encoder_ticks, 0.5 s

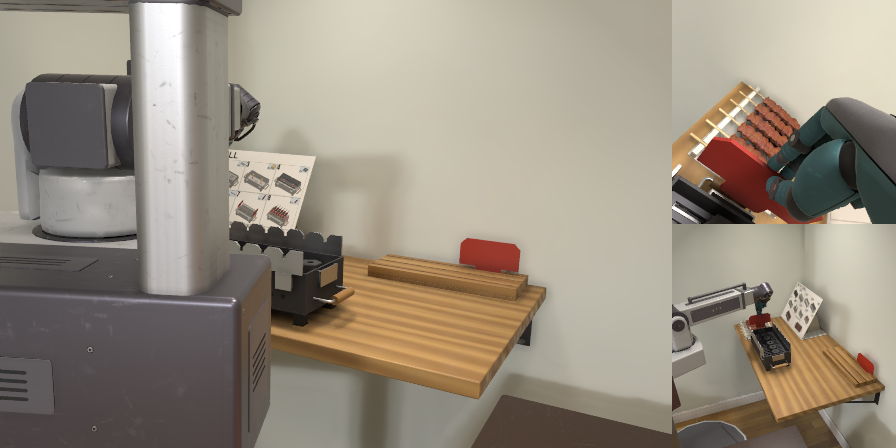R joints 5 91 42 39 -80 -76, 601 71 203, 1 6 -100, 39 92 6, 0, tips 15 39 122, 24 53 121, 6 53 124, -8 29 64, -17 31 56. Torso joints 682. Base. Camera -700 -344 427, 98 7 -20, 8 -100 3
2110,3086,42,2494,1134,1188,0,15,39,122,24,53,121,6,53,124,-8,29,64,-17,31,56,682,0,0,2048

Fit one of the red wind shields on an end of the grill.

2116,3078,41,2496,1137,1178,0,15,53,116,23,49,120,6,44,119,-8,29,63,-16,31,57,682,0,0,2048
